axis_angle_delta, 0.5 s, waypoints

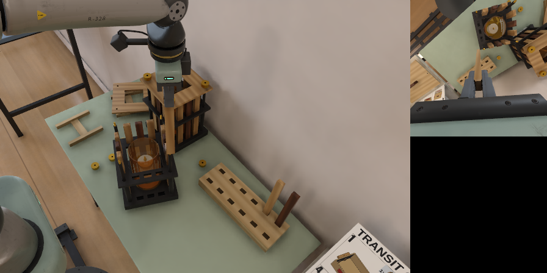R 482 -16 493, 0 -1 -100, 51 86 -1, 11. Base. Camera 214 -436 985, 42 46 -78, 78 -62 6

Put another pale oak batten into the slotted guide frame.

position: -2.2 3.4 -5.6; rotation: 0.04 0.04 1.00 8.0; gripper: 0.0
base: 0.0 0.0 0.0
